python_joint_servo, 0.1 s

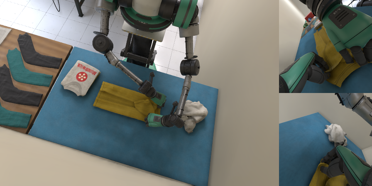R joints 70 -5 -86 62 83 -50 -31, 431 227 18, -1 1 -100, -1 100 1, 8, tips 15 31 125, 21 54 126, 4 55 126, -13 59 121, -28 58 109. L joints 52 26 -27 55 74 -89 -84, 566 220 18, 1 -1 -100, -1 100 -1, 8, tips 15 -35 125, 21 -58 126, 4 -58 125, -13 -53 122, -27 -59 110. Torso joints 267. Base. Camera 807 115 1031, -36 -2 -93, -28 96 9
right.servo_j([1.217, -0.080, -1.499, 1.088, 1.445, -0.866, -0.538])
right.gripper.move(0.008)
right.move_thumb(0.015, 0.031, 0.125)
right.move_index(0.021, 0.054, 0.126)
right.move_middle(0.004, 0.055, 0.126)
right.move_ring(-0.013, 0.059, 0.121)
right.move_little(-0.028, 0.058, 0.109)
left.servo_j([0.900, 0.450, -0.467, 0.958, 1.287, -1.551, -1.468])
left.gripper.move(0.008)
left.move_thumb(0.015, -0.035, 0.125)
left.move_index(0.021, -0.058, 0.126)
left.move_middle(0.004, -0.058, 0.125)
left.move_ring(-0.013, -0.053, 0.122)
left.move_little(-0.027, -0.059, 0.110)
torso.move(0.267)
base.move(0.000, 0.000, 0.000)

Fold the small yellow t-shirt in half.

right.servo_j([1.226, -0.070, -1.517, 1.092, 1.466, -0.854, -0.540])
right.gripper.move(0.000)
right.move_thumb(0.015, 0.038, 0.125)
right.move_index(0.021, 0.047, 0.124)
right.move_middle(0.004, 0.048, 0.125)
right.move_ring(-0.013, 0.055, 0.121)
right.move_little(-0.028, 0.053, 0.109)
left.servo_j([0.901, 0.446, -0.471, 0.957, 1.282, -1.549, -1.464])
left.gripper.move(0.000)
left.move_thumb(0.015, -0.040, 0.125)
left.move_index(0.021, -0.052, 0.126)
left.move_middle(0.004, -0.053, 0.125)
left.move_ring(-0.013, -0.047, 0.122)
left.move_little(-0.027, -0.053, 0.109)
